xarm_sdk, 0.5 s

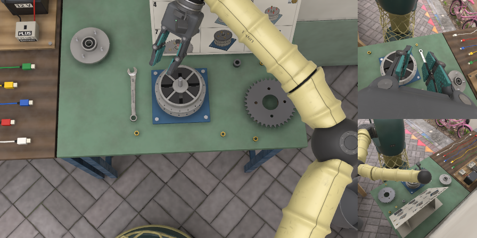R 676 136 201, -70 16 -70, 21 98 2, 37. Camera 310 -22 1115, 25 8 -97, 31 -95 0
arm.set_servo_cartesian([675.6, 135.9, 200.8, 178.7, -45.5, 169.1])
arm.set_gripper_position(278)

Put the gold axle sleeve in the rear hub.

arm.set_servo_cartesian([719.2, 64.9, 175.1, 175.9, -47.7, 136.0])
arm.set_gripper_position(300)
